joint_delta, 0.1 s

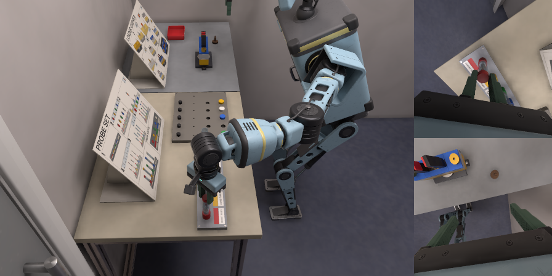R joints 23 110 20 113 114 -96 29, 380 -441 218, 0 0 -100, 0 -100 0, 110. L joints 134 65 -108 49 -83 92 -152, 510 660 110, 1 0 -100, 71 -71 0, 24. Torso joints 405. Base. Camera 516 1237 935, -1 -71 -70, -100 2 0

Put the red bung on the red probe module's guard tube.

R499500500500500500500500 L503497489498506498499515 B500500500
